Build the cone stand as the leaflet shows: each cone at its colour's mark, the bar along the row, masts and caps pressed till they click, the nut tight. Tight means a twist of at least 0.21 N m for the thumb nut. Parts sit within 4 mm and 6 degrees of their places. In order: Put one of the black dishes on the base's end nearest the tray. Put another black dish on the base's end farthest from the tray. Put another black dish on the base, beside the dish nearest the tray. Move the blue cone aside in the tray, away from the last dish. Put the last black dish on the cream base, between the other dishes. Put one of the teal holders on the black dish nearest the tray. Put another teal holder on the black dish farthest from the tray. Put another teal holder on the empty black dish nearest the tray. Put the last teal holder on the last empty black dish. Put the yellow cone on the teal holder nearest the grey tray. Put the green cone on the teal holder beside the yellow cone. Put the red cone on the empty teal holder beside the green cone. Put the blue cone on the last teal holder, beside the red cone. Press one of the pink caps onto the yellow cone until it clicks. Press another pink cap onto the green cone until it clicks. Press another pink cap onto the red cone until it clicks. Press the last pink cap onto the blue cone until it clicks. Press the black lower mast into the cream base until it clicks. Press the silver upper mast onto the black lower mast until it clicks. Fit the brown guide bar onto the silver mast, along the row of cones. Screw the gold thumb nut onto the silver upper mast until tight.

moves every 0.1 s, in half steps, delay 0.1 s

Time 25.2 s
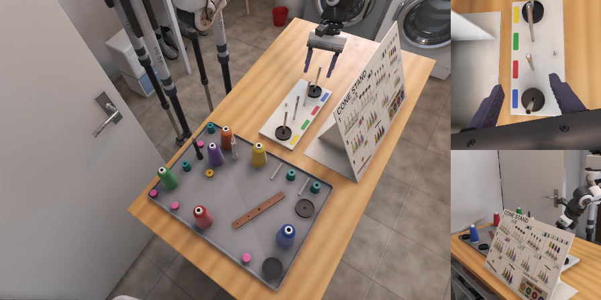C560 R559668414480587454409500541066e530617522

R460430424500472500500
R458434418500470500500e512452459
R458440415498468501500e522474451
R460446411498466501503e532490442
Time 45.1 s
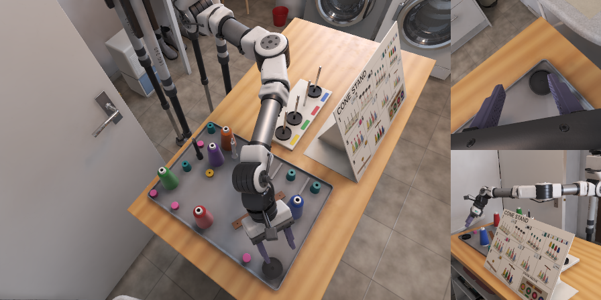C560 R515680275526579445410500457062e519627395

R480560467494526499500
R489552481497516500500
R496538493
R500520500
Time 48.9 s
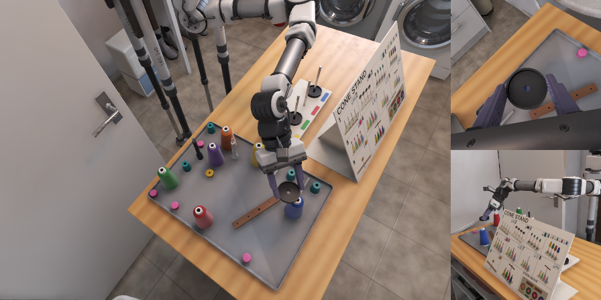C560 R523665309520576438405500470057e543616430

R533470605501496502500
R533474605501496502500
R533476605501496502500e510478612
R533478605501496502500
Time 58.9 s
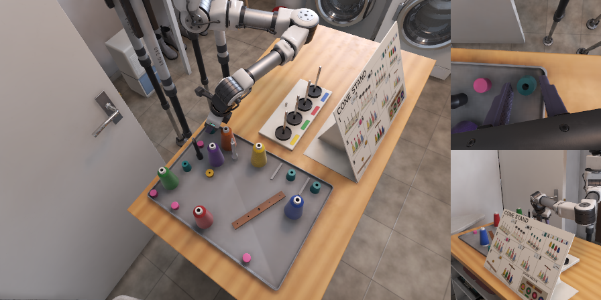C560 R465698389461591514534500594039e550645447

R500506500
hold
hold
hold
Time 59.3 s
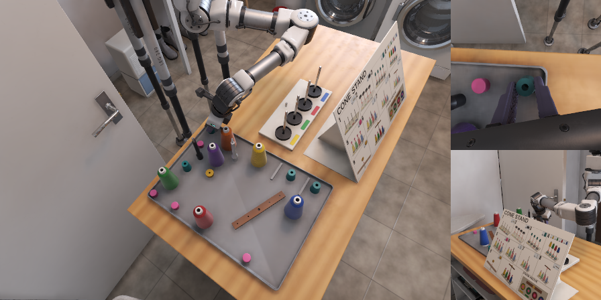C560 R465699389461591514534501594025e550646448

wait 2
R500488500
R505472503500502500500
R520454517500510500500
R537442532500518500500
R557436546500524500500
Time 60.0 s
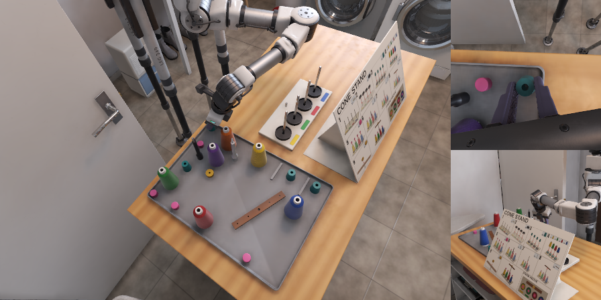C560 R465695390461591514535501594025e550643449

R570438556502530499500
R577440558502536499500
R582442554502538499500
R584446545503540500500e501456554
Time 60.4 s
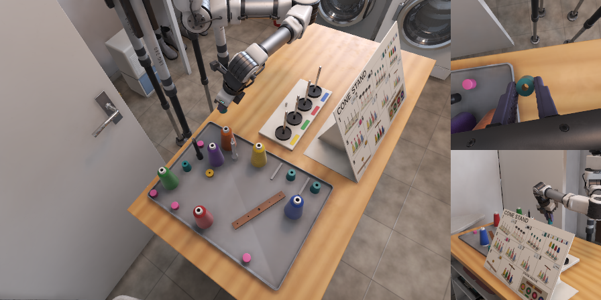C560 R478682400465591520552501586025e552637462

R583450535503540500500e497420549
R580452522502540499500e490400532
R577454509502540499500e487402519
R573456491500540500500e483410498
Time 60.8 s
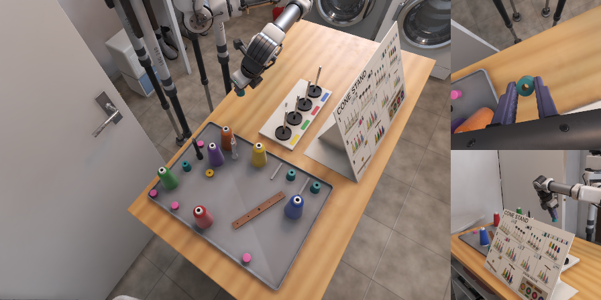C560 R497670408473591530576501565025e551623472

R570460475500540500500e482416481
R566462461500540500500e482430460
R566464448502538499500e491460448
R563468435500538497500e496488433
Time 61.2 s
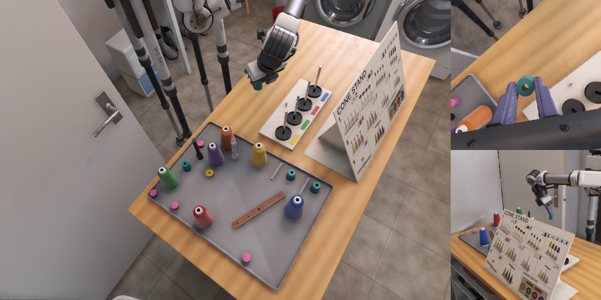C560 R511661404482591537591501541025e548607469

R561474423499540498500e497502422
R556480417500538500500e495506419
R552488418500534500500e492508418
R540504433499528498500e492510434
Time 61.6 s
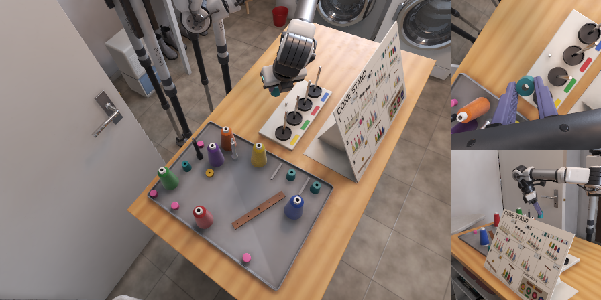C560 R523656392492591540598501518025e547605454

R529518450499520498500e490498454
R515528474499512498500e491488476
R507528489e496494493
R502520499
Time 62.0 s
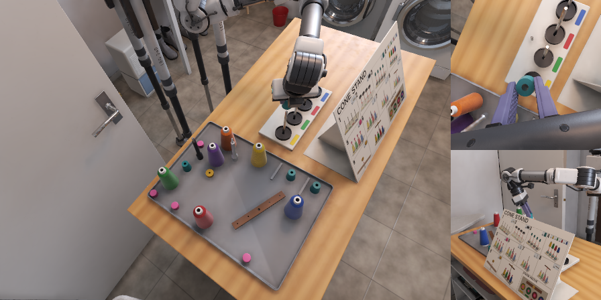C560 R530658379499591542600501500025e545605444

hold
hold
hold
R498504501
R500508500
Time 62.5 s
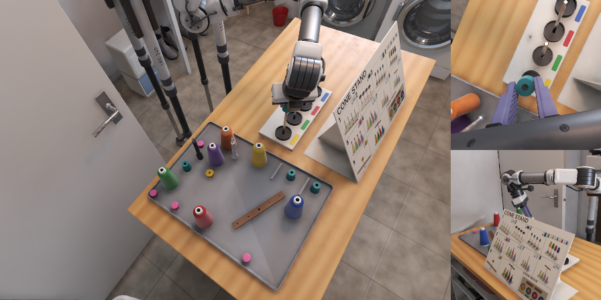C560 R531660379500591541600501500025e545605444

R500514500
R500516500
R500520500
R500524500
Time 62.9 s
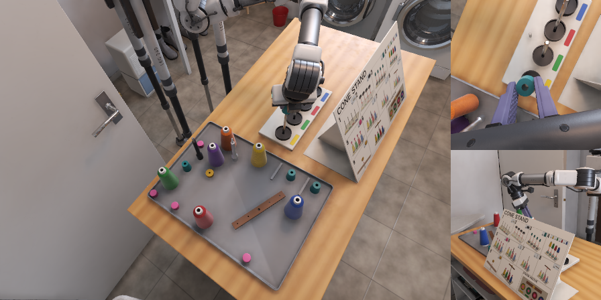C560 R531663379499591541600501500025e545607444

R499538498
R500554500
R500568500
R500574500e506530495
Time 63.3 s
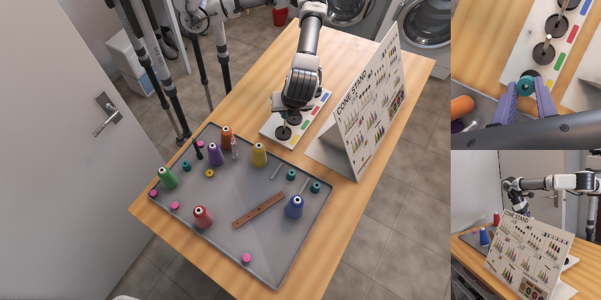C560 R530670379499591541600501500025e546611444

R500574500
R500572500
R500564500
R500554500
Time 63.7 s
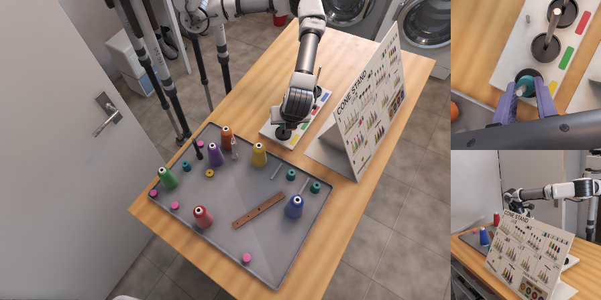C560 R530686379499591541600501500025e548618442

R500536500
R500522500500500500510
R500510500500500500509
R500506500
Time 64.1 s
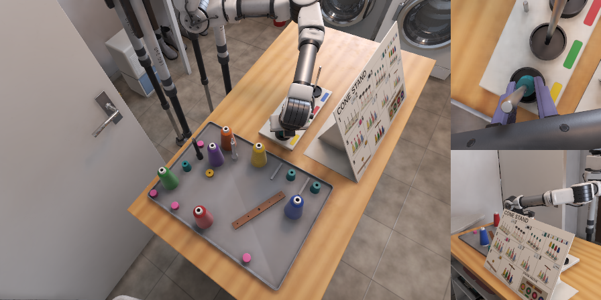C560 R530694379499591541600501500025e548622442

hold
hold
hold
hold
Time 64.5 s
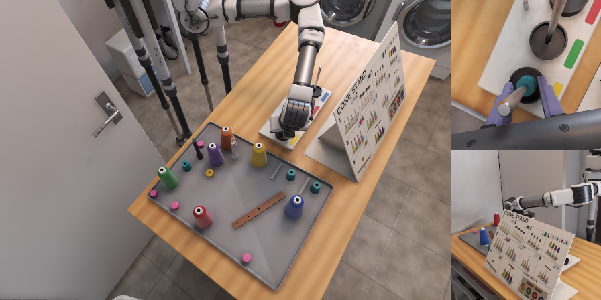C560 R530695379499591541600501500034e548623442

hold
R500486500
R500468500
R500438500
R499416498
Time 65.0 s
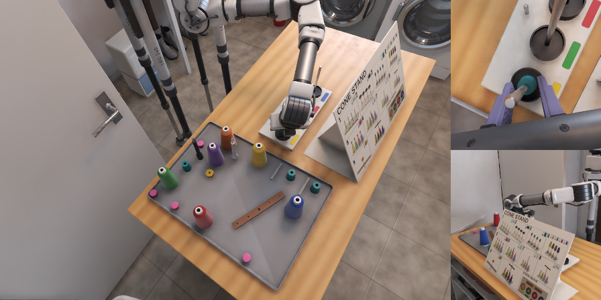C560 R530692379499591541600501500034e548621442

R500402500
R497404500
R481420495500494500500
R461438488503488500500
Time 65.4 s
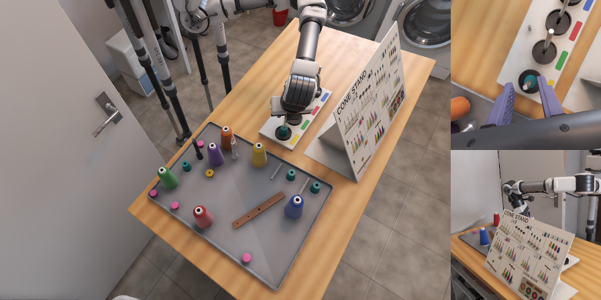C560 R530673379500591541600501499034e547612443

R431454479506482501500
R406464471508476501503e476476450
R392472467508472501500e471478441
R388480465508470501500e470484439
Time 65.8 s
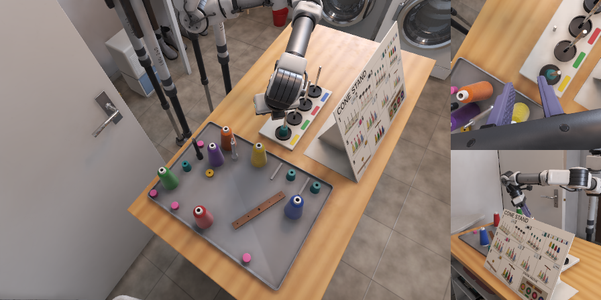C560 R515662374493590544599500514035e543606437

R387488467510470502500
R385494465508470504500
R385498465508470504500
R385502465507470505500e467502444
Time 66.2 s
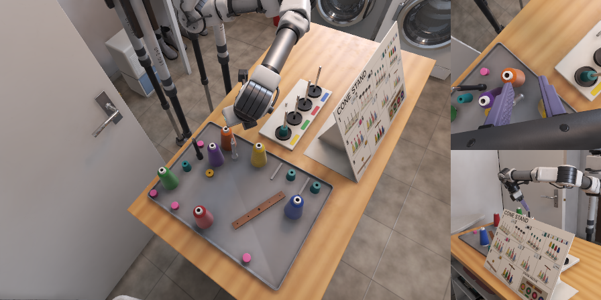C560 R491659367483587547594500535037e537604424

R385508465507470505503e465504446
R387512464507470505500e465508446
R387518464507470505500e467516447
R390526464505472506500e466520450
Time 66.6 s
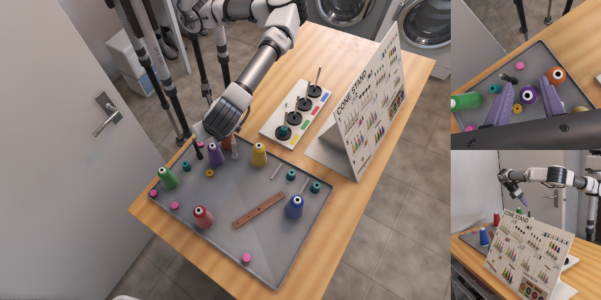C560 R467661360470583547584500554037e530605412

R397538466505474506500e467524454
R409548469505476506500
R434560477504482505500
R460572486500488503500
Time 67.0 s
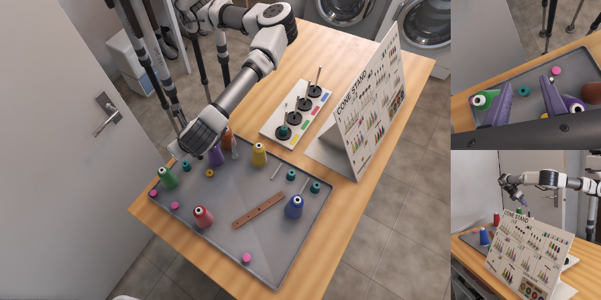C560 R447669353460580545574499568040e523610402

R482584494
R495588497498498501500e501540492
R500572500
R503546500
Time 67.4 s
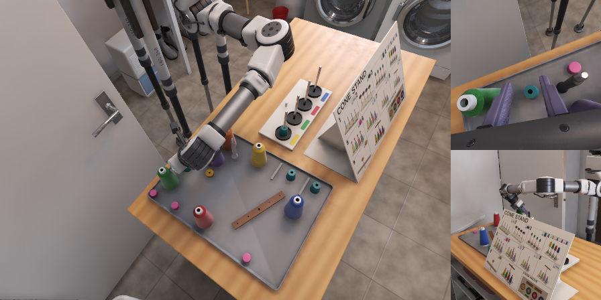C560 R443686352457579543571500570040e521619398

R500520500
hold
R500502500
hold
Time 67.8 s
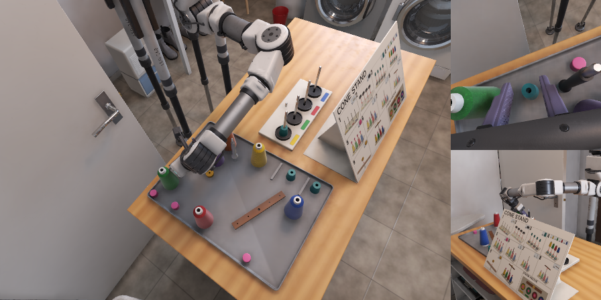C560 R443690352457579543571500570040e521622398

hold
R500508500
R502518499
R502530499
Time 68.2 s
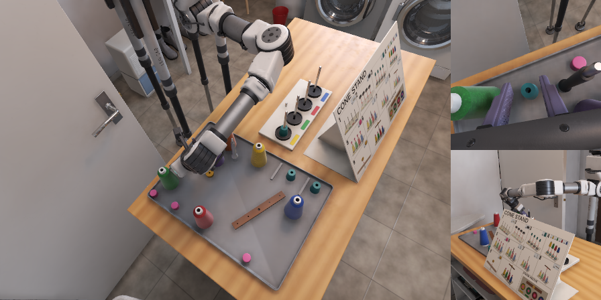C560 R443691352457580543571500570040e521622398

R500538500
R500532500
R500522500500500500461
R500510500
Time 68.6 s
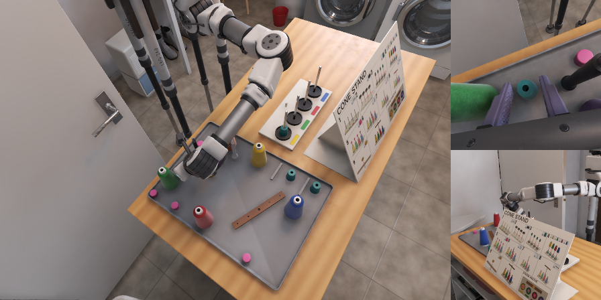C560 R444698352457579543571500570040e521626397

R500506500
hold
hold
hold
